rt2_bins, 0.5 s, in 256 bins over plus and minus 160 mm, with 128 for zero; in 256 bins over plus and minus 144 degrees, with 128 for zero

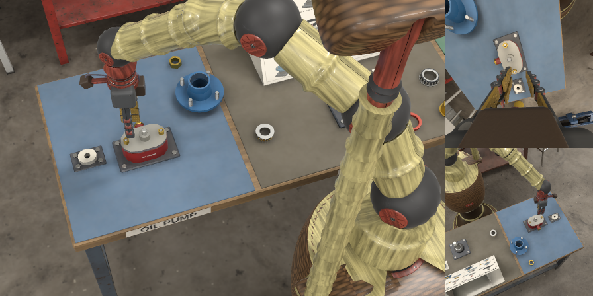R 542 407 163, 0 1 -100, -95 31 0, 35. Camera -410 563 1517, 50 -21 -84, -37 -93 1

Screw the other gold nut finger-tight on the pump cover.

0 123 124 139 128 128 128 177
